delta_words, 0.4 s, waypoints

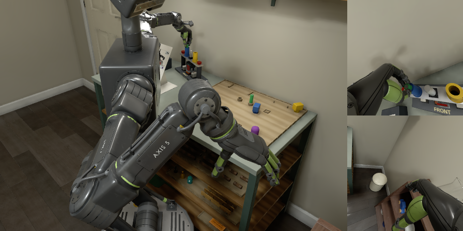R 147 442 438, 0 100 0, 100 0 -1, 96, tips 15 -12 123, 21 106 124, 4 106 125, -13 107 122, -28 104 102. L 80 600 1760, 3 100 3, -57 5 -82, 11, tips 15 -33 124, 23 -59 125, 6 -58 125, -10 -43 56, -22 -42 51. Base. Camera 801, -1 55 84, 100 1 0

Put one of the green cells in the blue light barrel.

R near 1 tipaway 0t500500500 L down 8 near 1 tipaway 0 close 11t501488496i499506497m500505498r500500500l500500500 B500500500
